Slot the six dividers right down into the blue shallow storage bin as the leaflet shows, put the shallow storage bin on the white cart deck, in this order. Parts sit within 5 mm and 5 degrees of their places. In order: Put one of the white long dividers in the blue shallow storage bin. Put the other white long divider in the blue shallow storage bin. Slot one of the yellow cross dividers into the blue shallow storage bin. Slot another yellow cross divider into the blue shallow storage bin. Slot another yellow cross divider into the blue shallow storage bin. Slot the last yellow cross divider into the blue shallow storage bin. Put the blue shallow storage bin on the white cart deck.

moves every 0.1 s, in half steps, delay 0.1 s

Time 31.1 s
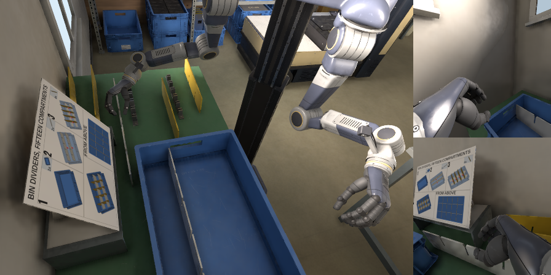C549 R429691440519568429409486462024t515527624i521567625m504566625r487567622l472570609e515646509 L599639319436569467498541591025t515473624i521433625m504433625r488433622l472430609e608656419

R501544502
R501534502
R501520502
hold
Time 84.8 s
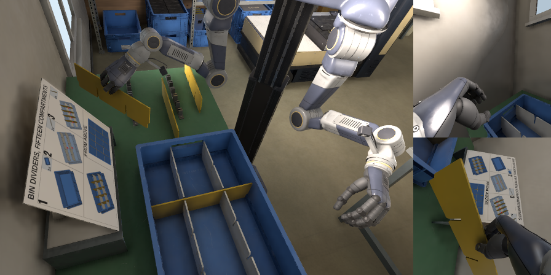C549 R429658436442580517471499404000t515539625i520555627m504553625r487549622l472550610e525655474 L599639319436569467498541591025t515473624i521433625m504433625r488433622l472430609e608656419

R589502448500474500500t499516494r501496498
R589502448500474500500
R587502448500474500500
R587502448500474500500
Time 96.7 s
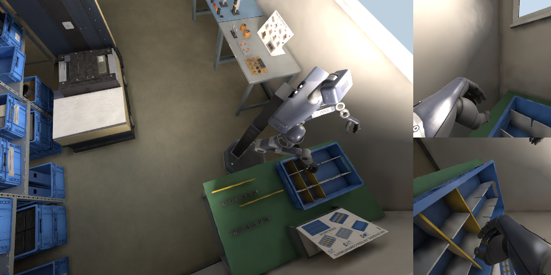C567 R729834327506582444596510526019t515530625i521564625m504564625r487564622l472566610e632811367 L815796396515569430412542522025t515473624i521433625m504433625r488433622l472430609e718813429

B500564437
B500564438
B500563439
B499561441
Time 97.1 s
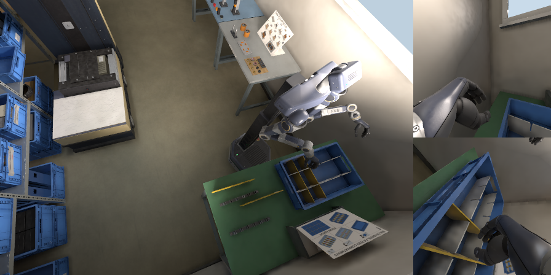C567 R733834337495582443599511507019t515530625i521564625m504564625r487564622l472566610e644811395 L830796388501569428418541538025t515473624i521433625m504433625r488433622l472430609e741813439

B499557444
B499553448
B499548453
B499543458
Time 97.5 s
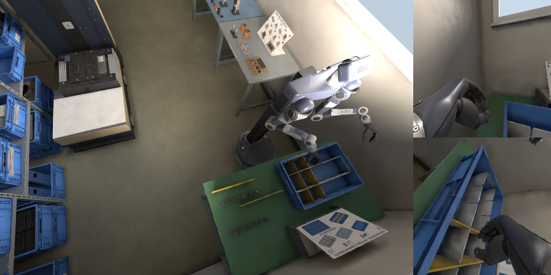C567 R737834345486582445599511490019t515530625i521564625m504564625r487564622l472566610e660811417 L842796379489569429425541552025t515473624i521433625m504433625r488433622l472430609e763813444

B499536465
B499529471
B499522478
B499515486
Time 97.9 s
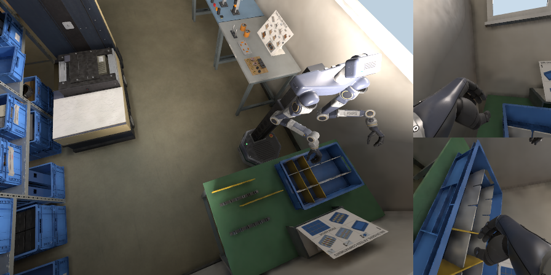C567 R740834349480582447597511480019t515530625i521564625m504564625r487564622l472566610e672811430 L848796372482569430431541559025t515473624i521433625m504433625r488433622l472430609e777813446

B500507494
hold
hold
hold
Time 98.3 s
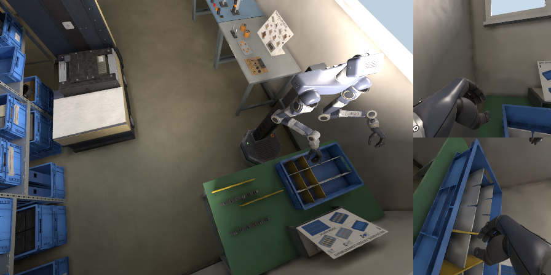C567 R741834350479582447597511478019t515530625i521564625m504564625r487564622l472566610e676811433 L849796371481569431432541560025t515473624i521433625m504433625r488433622l472430609e781813446

hold
hold
R477500496500504500500t500497500i500503500m500503500r500503500l500503500
R449500485500508500500
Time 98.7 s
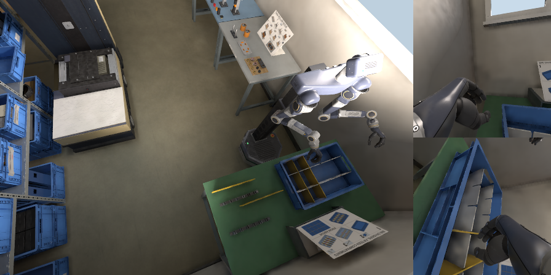C567 R740834350479582447597511478019t515530625i521564625m504564625r487564622l472567610e675811433 L849796371481569431432541560025t515473624i521433625m504433625r488433622l472430609e781813446

R427500477500512500500
R410500473499514498500
R402500469497516499500
R400500468498516501500
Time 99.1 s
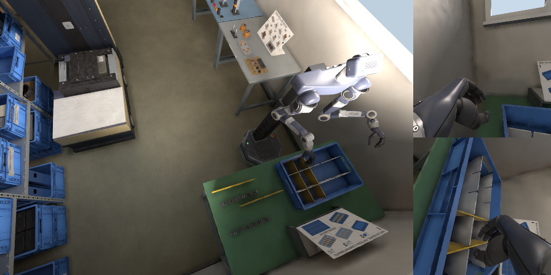C567 R723834344475582449595510469025t515527625i521567625m504567625r487567622l472569610e677808440 L849796371481569431432541560025t515473624i521433625m504433625r488433622l472430609e781813446

R398500469500516500500
R398500469500518500500
R398502469498518501500
R398502469498516501500
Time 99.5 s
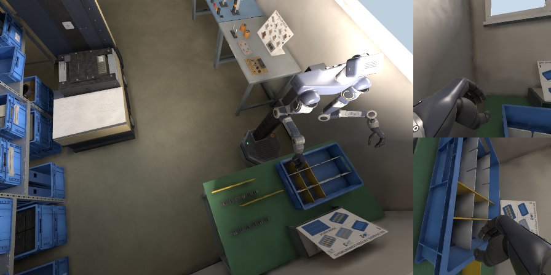C567 R701835337469582452590509457025t515527625i521567625m504567625r487567622l472569610e680808443 L849796371481569431432541560025t515473624i521433625m504433625r488433622l472430609e781813446

R398500469500516500500
R397500467500518500500
R397500467498518501500
R400500468498516501500
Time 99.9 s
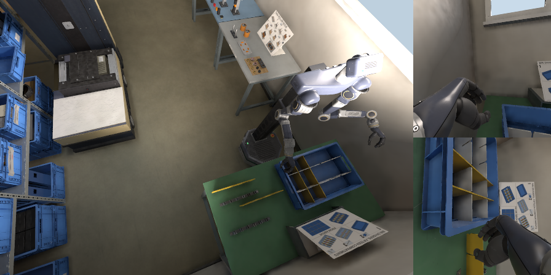C567 R678835330463582456584509446025t515527625i521567625m504567625r487567622l472569610e683810437 L849796371481569431432541560025t515473624i521433625m504433625r488433622l472430609e781813446

R400500468501516502500
R398500469501516502500
R398500469498518501500
R398500469498518501500
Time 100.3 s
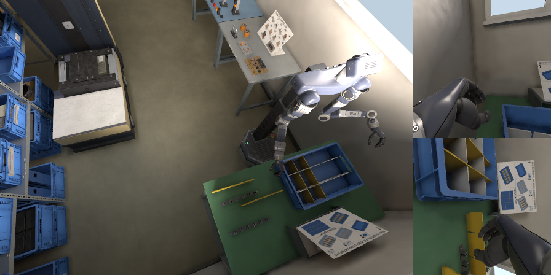C567 R656835322457582461576509436025t515527625i521567625m504567625r487567622l472569610e684812425 L849796371481569431432541560025t515473624i521433625m504433625r488433622l472430609e781813446

R400500468500516500500
R400500468500516500500
R400500470498518501500
R400500470498518501500e465490438
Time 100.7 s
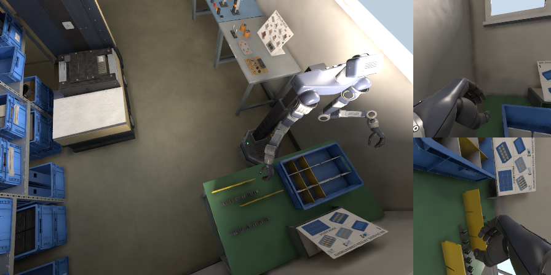C567 R633836315453582467568509427025t515527625i521567625m504567625r487567622l472569610e681813409 L849796371481569431432541560025t515473624i521433625m504433625r488433622l472430609e781813446

R400498468498516501500
R398498469498516501500
R400500468498516501500
R400500470500516500500
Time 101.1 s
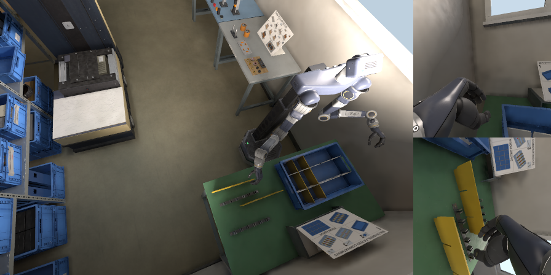C567 R611836308449582472558508419025t515527625i521567625m504567625r487567622l472569610e672810395 L849796371481569431432542560025t515473624i521433625m504433625r488433622l472430609e781813446

R407498472500516500500
R417498474498514501500
R437498482498512501500
R457498489499508503500
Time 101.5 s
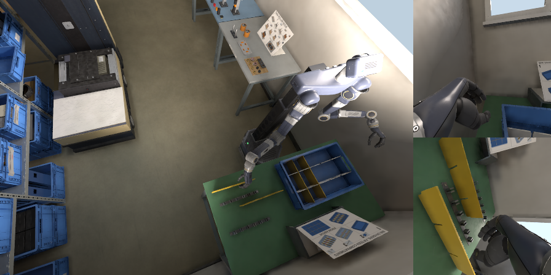C567 R590836301447582478549508413025t515527625i521567625m504567625r487567622l472569610e662803382 L848796371481569431432542560025t515473624i521433625m504433625r488433622l472430609e781813446

R479498495
hold
hold
hold
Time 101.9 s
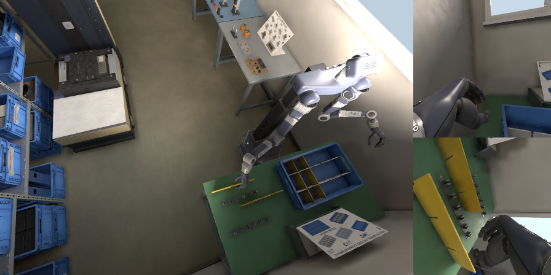C567 R586836300446581479546508412025t515527625i521567625m504567625r487567622l472569610e658800379 L848796371481569431432542560025t515473624i521433625m504433625r488433622l472430609e781813446

hold
R503498501
R503498503
R503498503
hold
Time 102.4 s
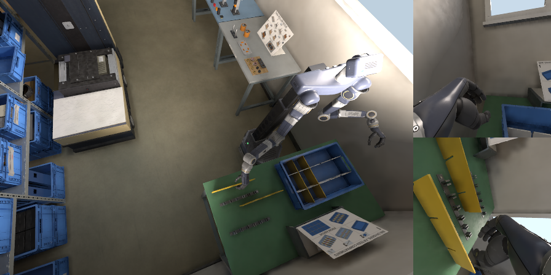C567 R587836300446581479546508412025t515527625i521567625m504567625r487567622l472569610e659800380 L848796371481569431432542560025t515473624i521433625m504433625r488433622l472430609e781813446

hold
R499522503
R499546503499502498500
R499564503
R497570503
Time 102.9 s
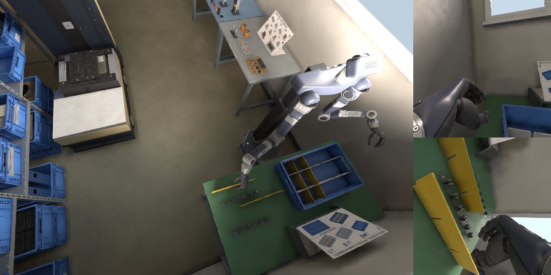C567 R587841300446582479546508411025t515527625i521567625m504567625r487567622l472569610e659800380 L849796371481569431432542560025t515473624i521433625m504433625r488433622l472430609e781813446

R499562503
R501550502
R501540504
R501532504
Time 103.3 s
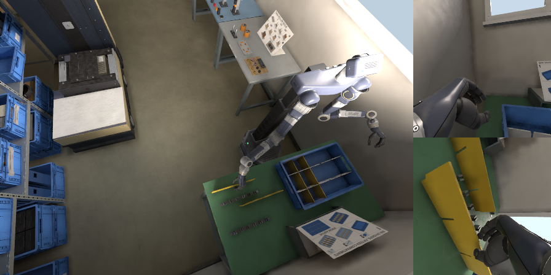C567 R586855300446582479546507411025t515527625i521567625m504567625r487567622l472569610e658800381 L848796371481569431432542560025t515473624i521433625m504433625r488433622l472430609e781813446

R501518502
hold
hold
hold
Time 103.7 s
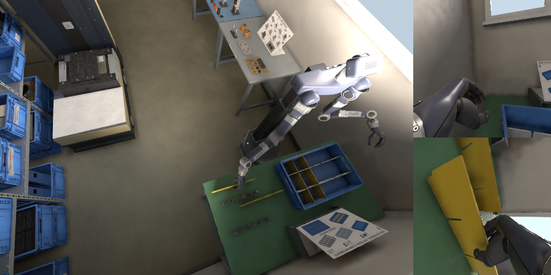C567 R586860300446582479546507411025t515527625i521567625m504567625r487567622l472569610e657800380 L848796371481569431432542560025t515473624i521433625m504433625r488433622l472430609e781813446

Rt500506500i500496500m500496500r500495500l501495500
Ri500495500m500495500r500494500l501494500
Rt500506500i500495500m500495500r500494500l500494499
Rt500505500i500495500m500495500r500494500l500494499
Rt500505500i500495500m500495500r500494500l500495500
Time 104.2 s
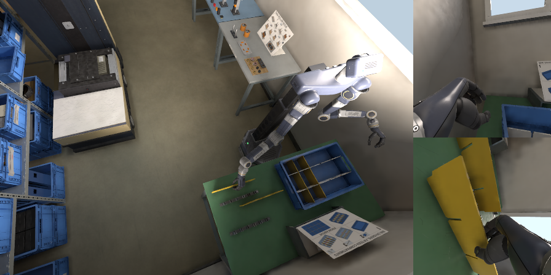C567 R586860300446582479546507411015t515532625i521562625m504562625r487562622l473563609e657800380 L849796371481569431432542560025t515473624i521433625m504433625r488433622l472430609e781813446

Rt500505500i500495500m500495500r500494500l500496500
Rt500505500i500495500m500495500r500494500l500495500
Rt500505500i500495500m500495500r500495500l500495500
Rt500501500i500498500r500496500l500495500
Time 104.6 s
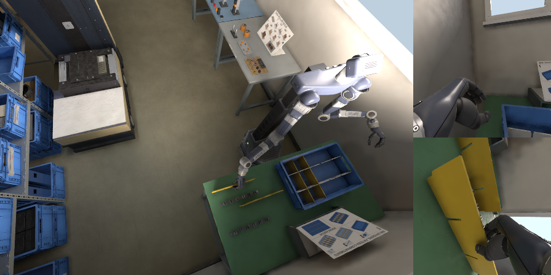C567 R586860300446582479546507411004t515538625i521557626m504556626r487554622l472557609e657800380 L849796371481569431432542560025t515473624i521433625m504433625r488433622l472430609e781813446

Rt500507497i500496498m500499499
Rt501513495i500494497m501499498
Rt501516494i500492497m501498498
Rr501498499
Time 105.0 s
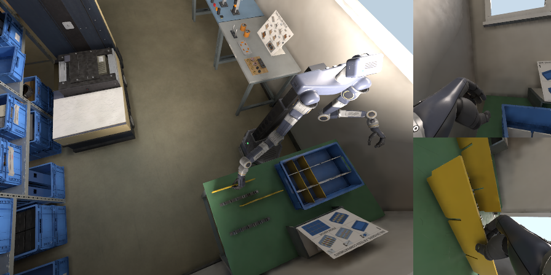C567 R586860300446582479546507411001t515539624i521556626m504554625r487551622l472552609e657800380 L849796371481569431432542560025t515473624i521433625m504433625r488433622l472430609e781813446

Ri499491497m500497499r501497498l500499500
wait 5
R499496503
hold
hold
